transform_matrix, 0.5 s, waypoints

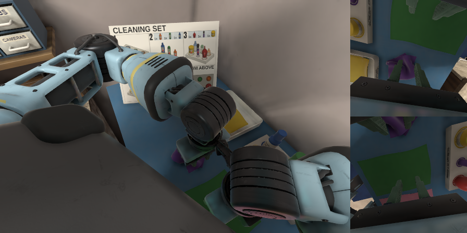R 309 -16 75, 7 -3 -100, 89 -46 8, 34. L 365 88 76, 7 -3 -100, -89 46 -7, 32. Base. Head 36 52. Camera 188 44 484, 50 36 -79, 59 -81 0
right matrix: 0.458 0.886 0.072 0.309 0.889 -0.457 -0.028 -0.016 0.008 0.077 -0.997 0.075; gripper: 0.034
left matrix: -0.458 -0.887 0.066 0.365 -0.889 0.457 -0.034 0.088 0.000 -0.075 -0.997 0.076; gripper: 0.032
base: 0.000 0.000 0.000
head: 0.629 0.908

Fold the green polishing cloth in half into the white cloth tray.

right matrix: 0.459 0.888 0.021 0.261 0.888 -0.459 -0.006 -0.048 0.005 0.022 -1.000 0.036
left matrix: -0.457 -0.889 0.012 0.317 -0.889 0.457 -0.007 0.054 0.001 -0.014 -1.000 0.038
head: 0.627 0.908
